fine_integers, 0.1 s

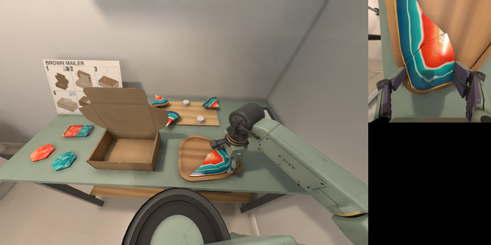R 455 -214 29, 0 -1 -100, 100 -1 0, 94. Base. Camera 235 -10 515, 68 -8 -73, -12 -99 0
45504,-21392,2869,22238,22119,-105,9432,0,0,0

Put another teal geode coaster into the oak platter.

45338,-21545,2708,22154,22223,-114,8566,-10,-2,0
